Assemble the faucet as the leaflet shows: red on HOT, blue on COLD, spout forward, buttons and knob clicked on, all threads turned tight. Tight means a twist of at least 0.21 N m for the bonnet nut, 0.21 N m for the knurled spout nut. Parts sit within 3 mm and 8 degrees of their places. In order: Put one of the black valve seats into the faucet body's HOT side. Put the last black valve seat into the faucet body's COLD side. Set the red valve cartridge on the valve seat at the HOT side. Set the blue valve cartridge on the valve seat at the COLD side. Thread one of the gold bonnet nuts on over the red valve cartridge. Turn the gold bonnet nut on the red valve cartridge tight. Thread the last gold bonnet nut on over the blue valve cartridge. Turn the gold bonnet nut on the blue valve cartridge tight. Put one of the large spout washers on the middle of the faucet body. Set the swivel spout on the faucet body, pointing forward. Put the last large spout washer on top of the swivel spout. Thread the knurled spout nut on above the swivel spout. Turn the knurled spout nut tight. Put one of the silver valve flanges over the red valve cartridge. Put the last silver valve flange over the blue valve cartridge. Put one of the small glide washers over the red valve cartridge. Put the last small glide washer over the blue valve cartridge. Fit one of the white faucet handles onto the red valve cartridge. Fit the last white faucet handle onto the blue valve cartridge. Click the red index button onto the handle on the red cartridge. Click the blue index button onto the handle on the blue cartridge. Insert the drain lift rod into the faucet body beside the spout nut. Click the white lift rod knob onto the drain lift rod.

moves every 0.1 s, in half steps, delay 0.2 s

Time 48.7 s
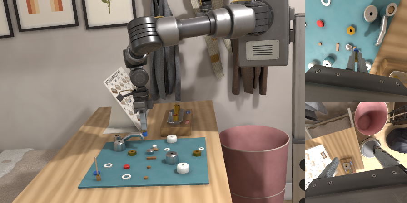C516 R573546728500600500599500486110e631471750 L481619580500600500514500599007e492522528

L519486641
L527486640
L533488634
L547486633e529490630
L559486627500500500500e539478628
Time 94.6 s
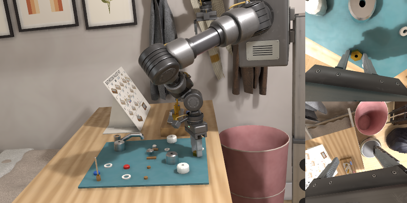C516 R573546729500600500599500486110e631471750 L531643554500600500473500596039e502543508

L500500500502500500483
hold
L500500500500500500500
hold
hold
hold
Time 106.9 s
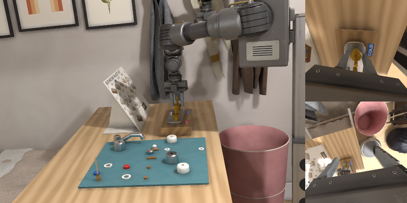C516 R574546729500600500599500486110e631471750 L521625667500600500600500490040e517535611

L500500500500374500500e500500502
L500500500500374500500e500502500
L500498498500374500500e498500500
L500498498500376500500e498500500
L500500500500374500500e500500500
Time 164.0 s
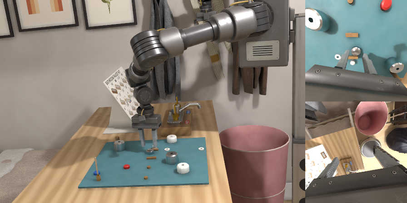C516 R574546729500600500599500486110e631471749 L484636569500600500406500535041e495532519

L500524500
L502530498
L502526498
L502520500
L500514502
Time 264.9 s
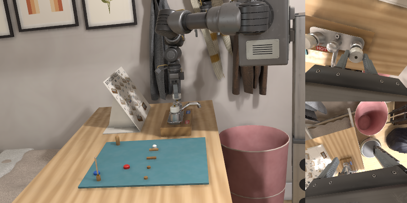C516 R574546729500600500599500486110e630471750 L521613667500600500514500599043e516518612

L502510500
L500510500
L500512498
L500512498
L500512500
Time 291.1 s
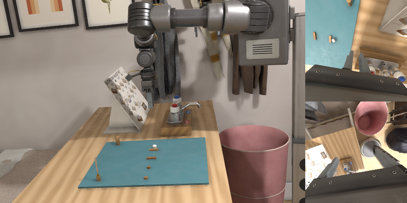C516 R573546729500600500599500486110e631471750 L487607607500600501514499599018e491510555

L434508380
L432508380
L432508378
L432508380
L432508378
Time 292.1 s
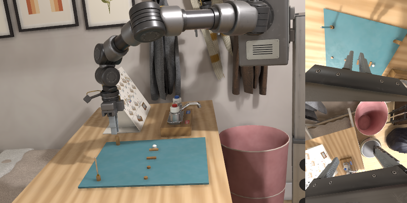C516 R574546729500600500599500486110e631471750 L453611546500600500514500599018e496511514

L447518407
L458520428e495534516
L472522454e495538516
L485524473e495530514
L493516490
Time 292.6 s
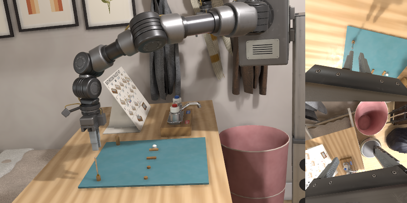C516 R573546728500600500599500486110e630471750 L440615523500600500514500599018e496519513

hold
hold
hold
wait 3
L500512500
L500524498
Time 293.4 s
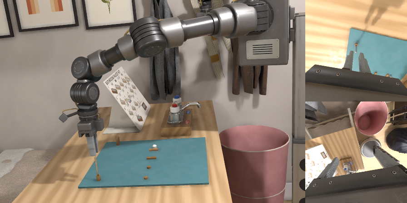C516 R574546729500600500599500486110e630471750 L439618520500600500514500599018e496523515

L500534500
L500534500
L500530500
L502526500
L500518500
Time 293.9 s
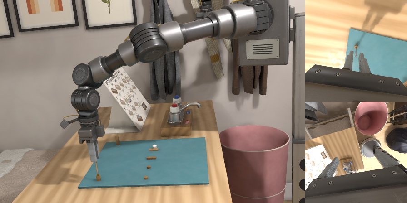C516 R573546729500600500599500486110e630471750 L439624520500600500514500599018e495527517

L500512500
L500506500
hold
hold
hold
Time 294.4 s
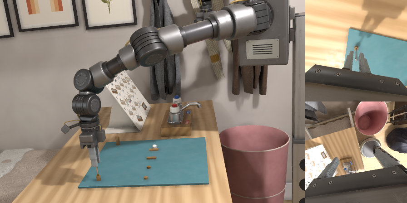C516 R574546729500600500599500486110e630471750 L439628520500600500514500599018e495530519

L500498500500500500482
hold
hold
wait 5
L500476500
L502452504
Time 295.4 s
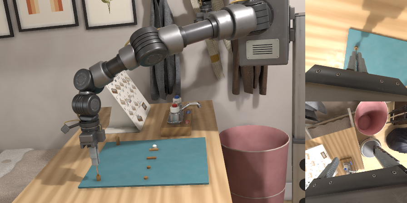C516 R574546729500600500599500486110e630471750 L439628520500600500514500599005e495530519

L515442523
L531448550
L550460585
L560470609
L570480624
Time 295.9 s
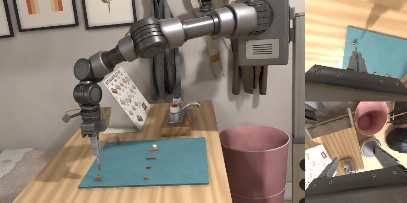C516 R573546728500600500599499486110e630471750 L441618525500600500514500599005e496522513

L571484628
L571488628e486490535
L571490628e481494549
L573488628e479492561
L572488626
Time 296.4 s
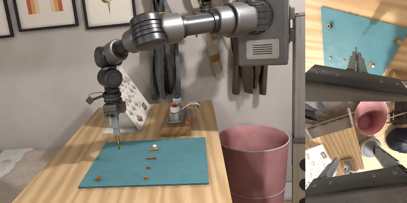C516 R573546729501600500599499486110e630471750 L458613554499600500514500599005e496518514

L571488628
L573490628e483488595
L571488628e486482605
L572486626e492486610
L571486628e498484614
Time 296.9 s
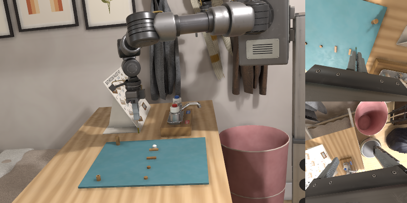C516 R573546729501600500599499486110e630471750 L476610586500600500514500599005e491516533

L572488626e508478623
L572486626e515480625
L572488624e524492623
L568488622
L566494616
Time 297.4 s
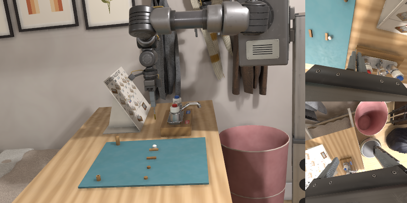C516 R574546729501600500599499486110e630471750 L494607618500600500514500599005e492512563

L557498601
L548506583
L531514556
L518520533
L507516512
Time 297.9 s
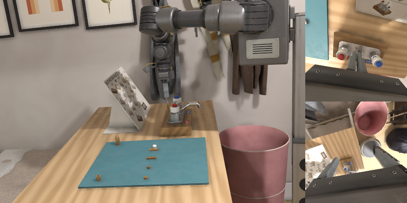C516 R574546729500600500599500486110e630471750 L509606645500600499514501599005e501513590

hold
hold
hold
hold
hold
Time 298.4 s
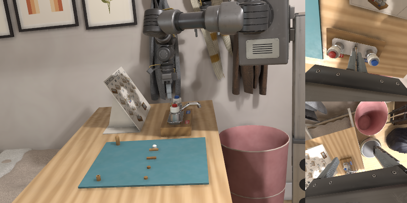C516 R573546729500600500599500486110e630471750 L511609649500600500514500599005e503516594

hold
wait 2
L500504500
L500508500
L500512500
L500512500
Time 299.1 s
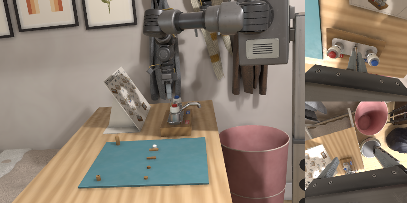C516 R574546729500600500599500486110e630471750 L511609649500600500514500599005e503516594

L500512500
L500512498
L500512498
L500512500
L500512500
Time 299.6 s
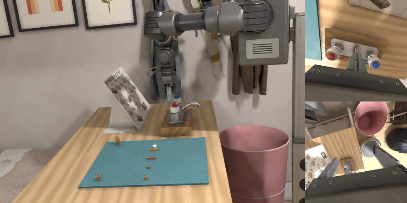C516 R574546729500600500599500486110e630471750 L511612649500600500514500599005e503518595

L500512500
L500512500
hold
L500500500
hold
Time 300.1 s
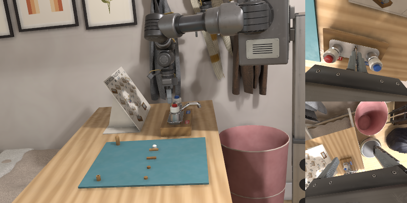C516 R574546729500600500599500486110e630471750 L511615649500600500514500599005e503520595

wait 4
L500500498500500500510
hold
hold
L500500500
hold
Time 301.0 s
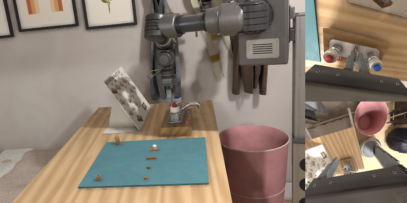C516 R574546729500600500599500486110e630471750 L511615649500600500514500599015e503520595

hold
L500474500
L500452498e494458494
L497442488e491440483
L492456470e487452473
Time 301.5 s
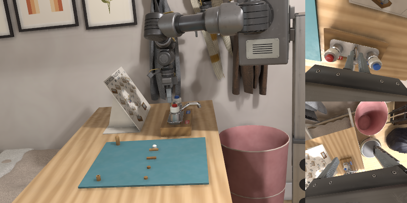C516 R573546729500600500599500486110e630471750 L511612649500600500514500599015e503520595

L479480435e469472438
L469506402500500500513e460494414
L460528380e456510392
L459538372e460516384
L459542368
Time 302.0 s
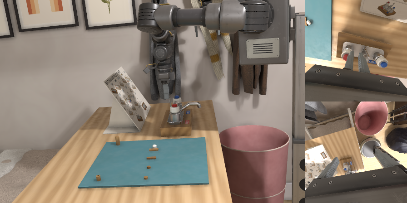C516 R574546729500600500599500486110e630471750 L506607632499600500514500599017e496511578

L461540370
L461542370
L461544372
L462552378e500522394
L464560390
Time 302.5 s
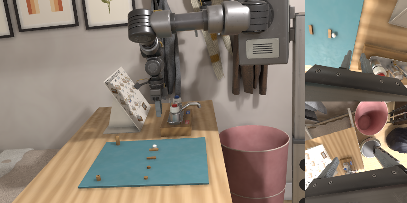C516 R574546729500600500599500486110e630471750 L496617603500600500514500599028e491516554

L474566419
L483566445
L491556472
L495542488
L498522498
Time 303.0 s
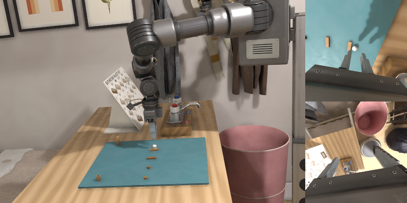C516 R573546728500600500599500486110e630471750 L490632581500600500514500599028e491524533

hold
L500500500
hold
hold
hold
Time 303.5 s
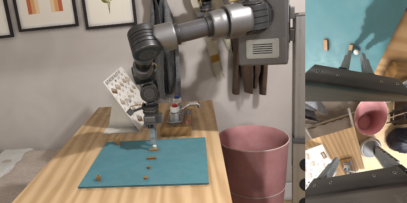C516 R574546729500600500599500486110e630471750 L489637580500600500514500599028e492528533

hold
L500508500
L500516498
L502520498
L500518500
L500514500
L500510500
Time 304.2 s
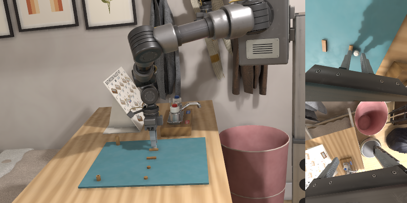C516 R574546729500600500599500486110e630471750 L489640580500600500514500599028e492530533

hold
hold
hold
L500500500500500500480
hold
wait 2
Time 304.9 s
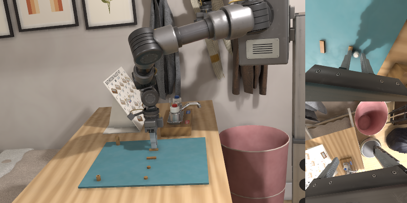C516 R574546729500600500599500486110e630471750 L489641580500600500514500599028e492531534

hold
hold
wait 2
L500472500
L504444508
L510416533
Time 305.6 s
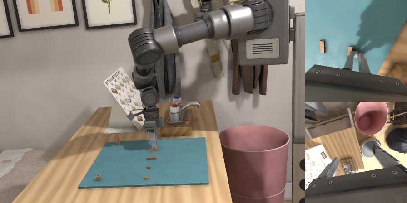C516 R573546729500600500599500486110e630471750 L489640580500600500514500599016e492530533

L521408559e490436544
L529412592
L536426614
L539440628
L541448630
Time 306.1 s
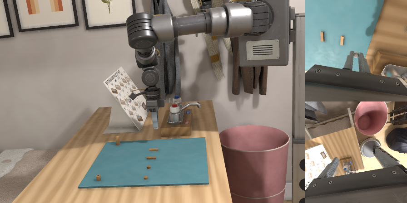C516 R574546728500600500599500486110e631471750 L493621593499600500514500599016e491519540

L541452630
L541452628e524470619
L541452626e532470618
L540456620e538474610
L536470608
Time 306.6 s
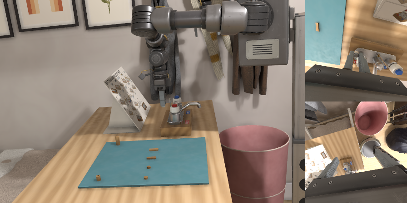C516 R573546729500600500599500486110e630470750 L504607629500600500514500599016e495510575

L529480590
L519498561
L510510535
L505512514
L502504504
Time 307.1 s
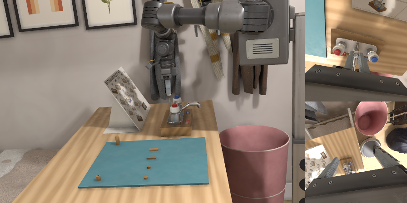C516 R574546729500600500599500486110e630471750 L511603648500600499514501599016e502509592

hold
hold
hold
hold
hold
hold
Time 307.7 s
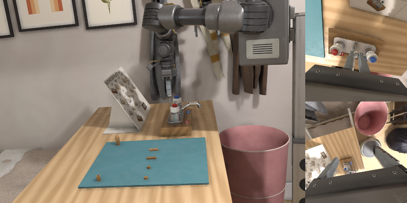C516 R574546729500600500599500486110e630471750 L511604649500600500514500599016e503510594

hold
L500502500
L500506500
L500510500
L500512500
L500514498
L500514498
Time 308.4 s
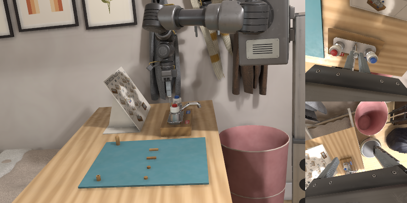C516 R574546729500600500599500486110e630471750 L511605649500600500514500599016e503511594

L500512500
L500510500
L500512500
L500516498
L500518498
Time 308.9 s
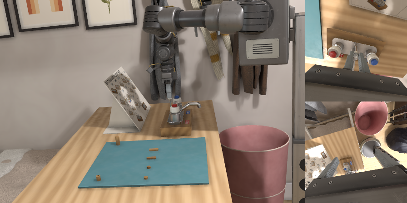C516 R574546729500600500599500486110e630471750 L511608649500600500514500599016e503513595

L498518498
hold
hold
L498502502500500500500
hold
hold
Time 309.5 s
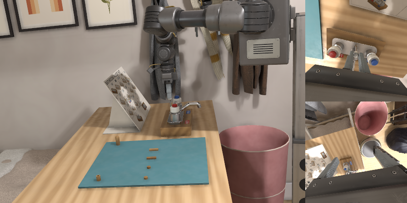C516 R574546728500600500599500486110e630471750 L511608649499600500514500599016e503513595

hold
hold
L500500500
hold
hold
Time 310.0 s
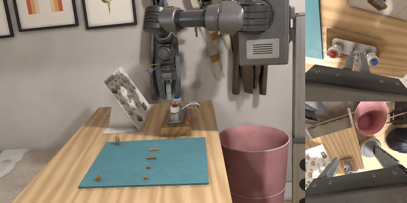C516 R574546729500600500599500486110e630471750 L511608649499600500514500599016e504513595

hold
L500500500500500500511
hold
hold
hold
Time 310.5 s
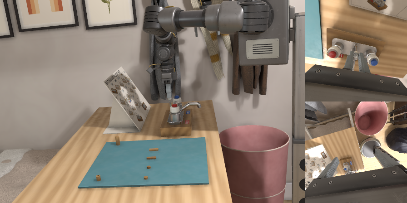C516 R574546729500600500599500486110e630471750 L511608650500600500514500599021e504513595

hold
hold
hold
L500484498
L504472496
L524466495
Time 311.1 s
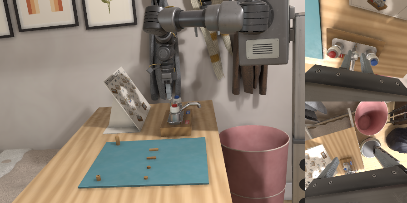C516 R574546729500600500599500486110e630471750 L511608650500600500514500599027e504513595

L550474495500498498500e504472502
L583494492500494498500e511476515
L603516489500492500509
L603532489500494500500
L583536492500494500500
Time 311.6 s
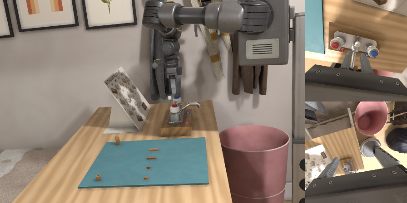C516 R573546729501600500599499486110e630471750 L520603648500600500512500599027e504508595

L550538495
L526534497
L510520499
hold
hold
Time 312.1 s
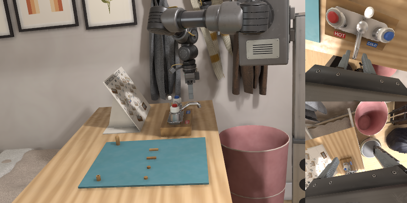C516 R574546729500600500599500486110e630471750 L537611647500600500508500600036e508515601

hold
hold
hold
hold
L500514498
L500526498
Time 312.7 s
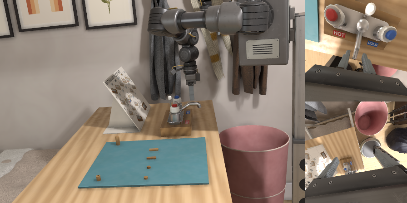C516 R574546729500600500599500486110e630471750 L538612647500600500508500600036e508515602

L502532500
L500528500
L500522500
L500516500
hold
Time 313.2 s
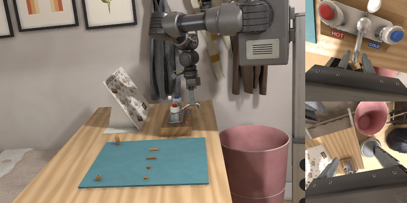C516 R574546729500600500599500486110e630471750 L538618647500600500508500600036e508521602

hold
hold
L500500498500500500475
hold
hold
L500500500
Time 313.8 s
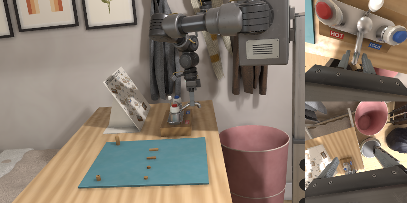C516 R574546729500600500599500486110e630471750 L538619647500600500508500600025e508521602

hold
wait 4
L500500498500504500504
L498500496500506500500
L498500494500508500500
L498500494500508500500
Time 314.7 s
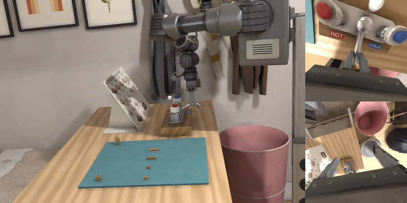C516 R574546729500600500599500486110e630471750 L538619647500600500508500600018e508521602

L498500494500508500500
hold
hold
hold
L500500498500500500518
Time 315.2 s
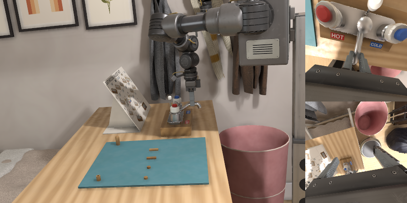C516 R574546729500600500599500486110e630471750 L538619646500600500514500599018e508521601

hold
hold
hold
hold
hold
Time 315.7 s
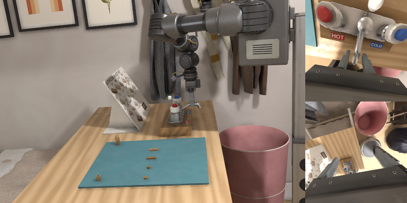C516 R573546729500600500599500486110e630471750 L538619645500600500514500599036e508521601

L498476496
L493450486
L482428459e476438461
L472422430500500500540e463428434
L461430408500500500540
L457448400498500498540
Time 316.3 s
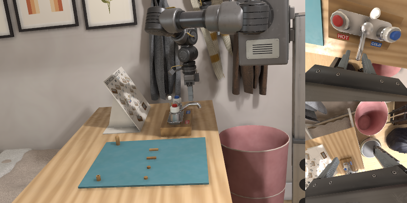C516 R574546729500600500599500486110e630471750 L536609640499600500514500599036e505514598

L461464408498500498540
L468474424498500500527
L477482447
L484486463
L493494482
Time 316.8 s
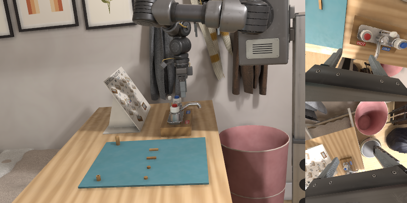C516 R573546728500600500599500486110e630471750 L526598618500600500514500599080e495502573

hold
hold
L500500500
hold
hold
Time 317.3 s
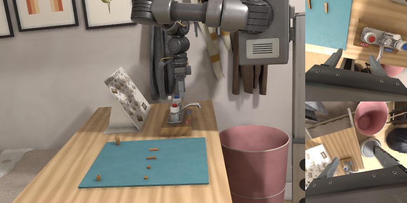C516 R574546729500600500599500486110e630471750 L525597615500600500514500599080e495502570

hold
hold
hold
hold
hold
